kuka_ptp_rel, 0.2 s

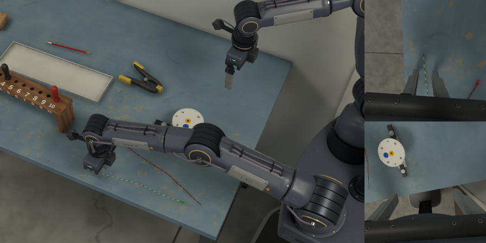R joints -31 27 1 85 -18 79 37, 443 -47 267, 0 0 -100, 0 -100 0, 110. L joints 5 73 -27 27 7 75 170, 686 334 26, 2 0 -100, 7 -100 0, 25. Torso joints 539. Camera 60 1019 1584, 27 -51 -82, -86 -51 4

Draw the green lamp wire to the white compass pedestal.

L: PTP_REL {A1 0.43, A2 0.90, A3 0.06, A4 -1.28, A5 0.00, A6 0.02, A7 -0.17}
